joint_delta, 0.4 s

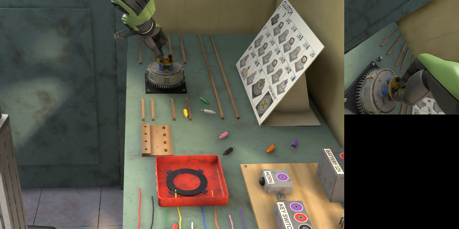R joints -34 57 100 -33 34, 349 -507 117, 6 -47 -88, 100 9 3, 5, tips 15 32 124, 16 62 125, 6 43 74, -10 40 66. Torso joints 918. Base. Camera -1148 -604 814, 85 3 -53, 5 -100 3

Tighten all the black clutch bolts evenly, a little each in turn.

R470515445677390501t500501500i500499500m500500499r500500500 B500500500
